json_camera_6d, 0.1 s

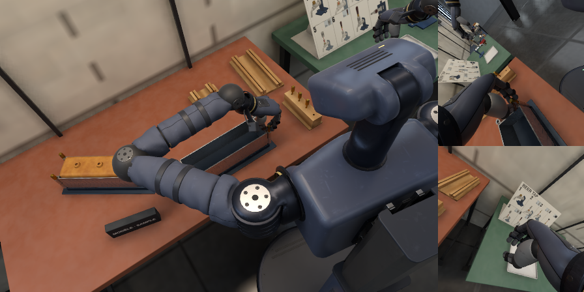R 527 -336 1026, 13 55 82, -37 -74 56, 21, tips 15 29 124, 21 65 125, 4 65 125, -13 65 122, -27 67 109. L 160 -62 1027, 14 51 85, -92 39 -9, 3, tips 16 -36 124, 25 -54 125, 6 -54 125, -10 -43 56, -22 -42 51. Base. Camera 946, -13 -55 -83
{"right": {"position": [0.527, -0.336, 1.026], "rotation": [-0.920, 0.377, -0.105, -0.369, -0.745, 0.556], "gripper": 0.021, "thumb": [0.015, 0.029, 0.124], "index": [0.021, 0.065, 0.125], "middle": [0.004, 0.065, 0.125], "ring": [-0.013, 0.065, 0.122], "little": [-0.027, 0.067, 0.109]}, "left": {"position": [0.160, -0.062, 1.027], "rotation": [0.376, 0.767, -0.520, -0.917, 0.390, -0.087], "gripper": 0.003, "thumb": [0.016, -0.036, 0.124], "index": [0.025, -0.054, 0.125], "middle": [0.006, -0.054, 0.125], "ring": [-0.010, -0.043, 0.056], "little": [-0.022, -0.042, 0.051]}, "base": [0.000, 0.000, 0.000]}

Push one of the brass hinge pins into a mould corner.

{"right": {"position": [0.527, -0.336, 1.026], "rotation": [-0.920, 0.377, -0.105, -0.369, -0.745, 0.556], "gripper": 0.021, "thumb": [0.015, 0.029, 0.124], "index": [0.021, 0.065, 0.125], "middle": [0.004, 0.065, 0.125], "ring": [-0.013, 0.064, 0.121], "little": [-0.027, 0.067, 0.109]}, "left": {"position": [0.161, -0.057, 1.035], "rotation": [0.376, 0.767, -0.519, -0.916, 0.391, -0.086], "gripper": 0.000, "thumb": [0.017, -0.053, 0.118], "index": [0.022, -0.045, 0.122], "middle": [0.005, -0.045, 0.121], "ring": [-0.010, -0.044, 0.056], "little": [-0.022, -0.042, 0.051]}, "base": [0.000, 0.000, 0.000]}
